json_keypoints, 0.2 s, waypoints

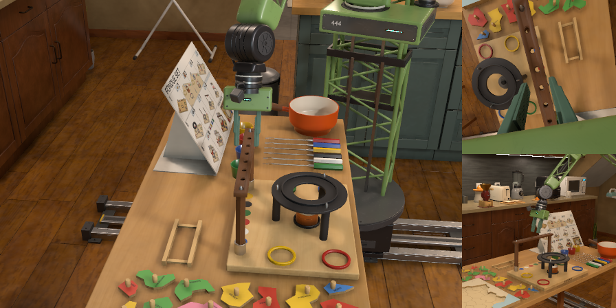R 1047 -9 227, 27 11 -96, 36 -93 0, 36. Base. Camera 2158 504 885, -78 -39 -49, -45 89 0
{"arm": {"points": [1013.7, -22.2, 341.9, 1036.7, 17.0, 227.4, 1056.6, -35.3, 227.2]}, "base": [0.0, 0.0, 0.000]}

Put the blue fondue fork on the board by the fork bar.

{"arm": {"points": [1015.0, -22.7, 351.0, 1039.8, 10.4, 236.4, 1055.2, -29.7, 236.2]}, "base": [-0.1, 0.1, 0.000]}
